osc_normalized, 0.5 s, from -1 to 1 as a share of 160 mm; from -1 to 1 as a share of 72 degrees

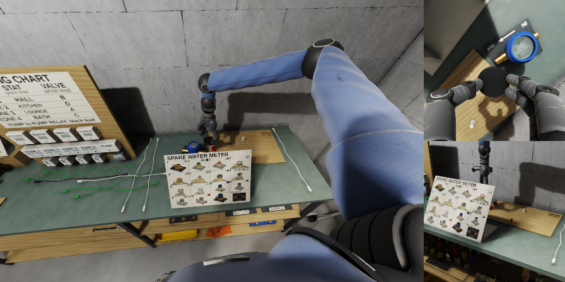R 788 -196 152, 0 0 -100, 88 47 0, 47, tips 0 -35 176, 15 34 178, -15 34 178. Base. Head -16 46. Camera 136 -29 830, 66 -19 -72, -28 -96 0

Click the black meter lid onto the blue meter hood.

[0.136, 0.584, -0.062, 0.003, 0.002, 0.012, 0.58, 0.000, 0.000, 0.000, 0.000, 0.000, 0.000, 0.000, 0.000, 0.000, 0.000, 0.000, 0.000, 0.000, 0.000]
